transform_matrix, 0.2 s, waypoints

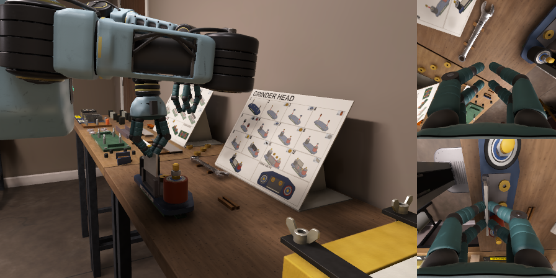R 300 4 132, 0 -9 -100, 100 -3 0, 0, tips 19 -7 130, 19 7 131, -19 8 130, -19 -6 130. L 483 199 207, 0 0 -100, -84 -55 0, 7, tips 19 12 131, 19 -11 131, -19 -11 131, -19 11 131. Base. Camera 62 -745 334, 46 86 -21, 88 -47 3
right matrix: 0.034 0.999 0.001 0.300 0.995 -0.034 -0.092 0.004 -0.092 0.004 -0.996 0.132; gripper: 0.000; thumb: 0.019 -0.007 0.130; index: 0.019 0.007 0.131; middle: -0.019 0.008 0.130; ring: -0.019 -0.006 0.130
left matrix: 0.546 -0.838 0.000 0.483 -0.838 -0.546 0.005 0.199 -0.004 -0.003 -1.000 0.207; gripper: 0.007; thumb: 0.019 0.012 0.131; index: 0.019 -0.011 0.131; middle: -0.019 -0.011 0.131; ring: -0.019 0.011 0.131
base: 0.000 0.000 0.000

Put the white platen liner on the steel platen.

right matrix: 0.034 0.999 0.003 0.301 0.995 -0.033 -0.092 0.007 -0.091 0.006 -0.996 0.129; thumb: 0.019 0.016 0.116; index: 0.019 -0.030 0.103; middle: -0.019 -0.026 0.105; ring: -0.019 0.027 0.105
left matrix: 0.547 -0.837 -0.005 0.483 -0.837 -0.547 -0.008 0.199 0.004 0.009 -1.000 0.207; ring: -0.019 0.012 0.131
